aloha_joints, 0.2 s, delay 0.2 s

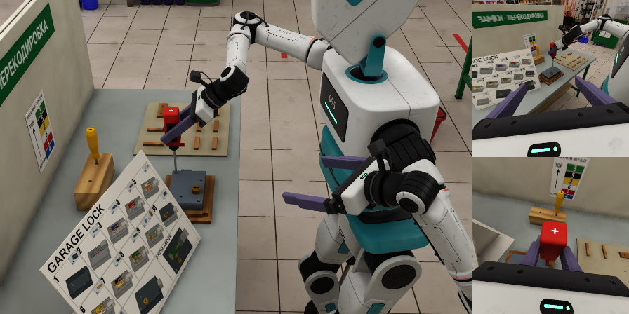R joints 100 43 -98 121 -133 85 91, 562 -180 185, 74 -12 -67, -16 -99 1, 42. L joints -28 52 80 143 -49 81 -10, 273 248 319, 53 -75 -41, -78 -62 13, 128. Torso joints 384. Base. Camera 573 1113 1043, -13 -80 -59, -99 16 0
[-0.489, 0.899, 1.394, 2.492, -0.852, 1.420, -0.168, 1.00, 1.740, 0.748, -1.704, 2.111, -2.317, 1.476, 1.583, 0.33, 0.384, 0.000, 0.000, 0.000]

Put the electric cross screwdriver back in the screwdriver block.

[-0.488, 0.899, 1.396, 2.492, -0.851, 1.421, -0.168, 1.00, 1.758, 0.762, -1.681, 2.115, -2.289, 1.473, 1.556, 0.25, 0.384, 0.000, 0.000, 0.000]
